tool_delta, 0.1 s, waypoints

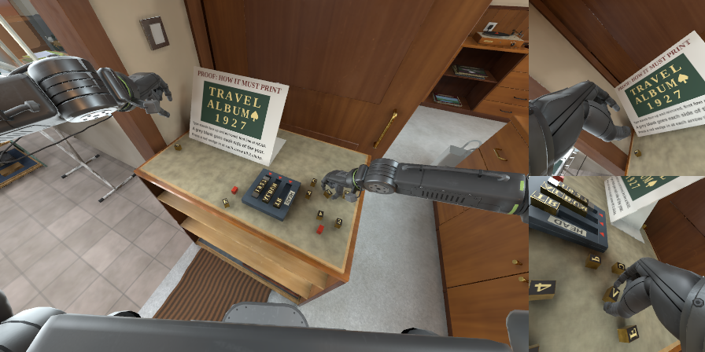R 223 503 352, -3 100 -1, -51 0 86, 18, tips 12 18 104, 12 61 105, 5 36 60, -8 34 53, -18 33 47. L -244 223 422, 3 88 47, -4 47 -88, 20, tips 12 -17 105, 12 -61 106, 5 -37 62, -8 -34 55, -18 -33 50. Base. Camera 538, 0 76 65, 100 0 0

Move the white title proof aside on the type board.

R500500486500500500500t500500500i500500500m499500502r500500502l501499502 L500500500500501500499t500500500i500500500m500500499r500499498l500500500 B500500500
